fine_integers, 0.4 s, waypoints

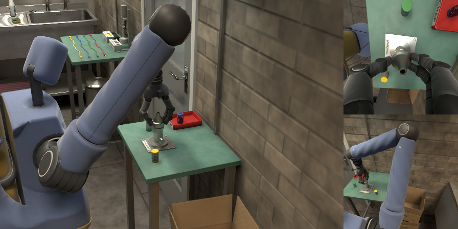R 540 67 1000, 4 -1 -100, 100 -5 4, 41, tips 0 -32 175, 15 32 178, -15 31 177. Camera -115 -1372 1789, 40 81 -43, 90 -45 1
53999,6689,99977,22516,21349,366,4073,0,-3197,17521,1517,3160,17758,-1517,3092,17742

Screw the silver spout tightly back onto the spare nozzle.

54005,6687,99777,24618,18872,315,2628,0,679,15739,1517,-208,16481,-1517,-78,16557
